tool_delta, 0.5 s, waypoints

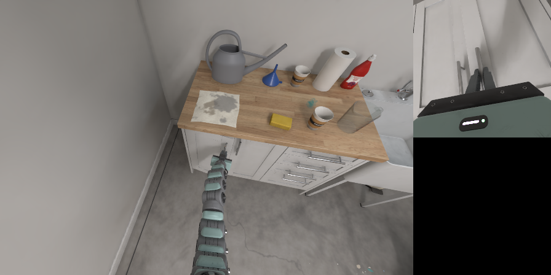R 109 932 466, 23 57 79, -96 0 28, 12. Base. Head 0 58. Camera 1665, 0 85 53, 100 0 0

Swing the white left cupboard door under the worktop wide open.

R563552411507505505488 B500500500
